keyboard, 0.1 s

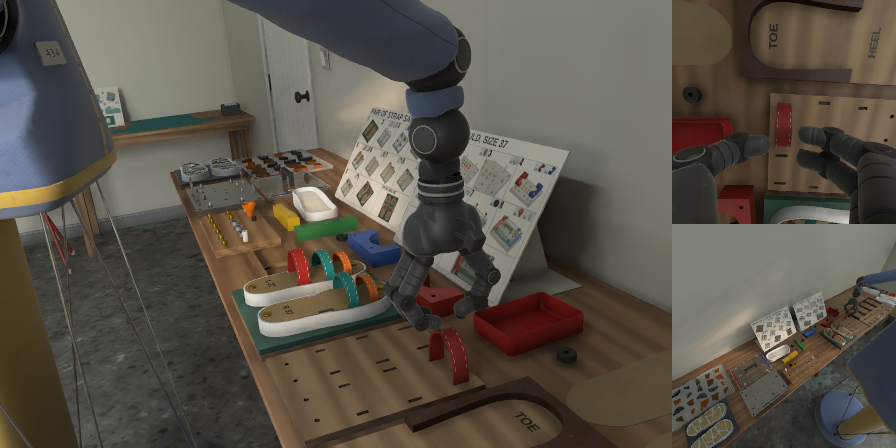R 119 400 734, 0 100 0, -94 0 -33, 30, tips 0 -27 159, 15 25 160, -15 26 160. Base. Camera 474, -3 32 95, 100 9 0

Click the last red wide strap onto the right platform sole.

> f4
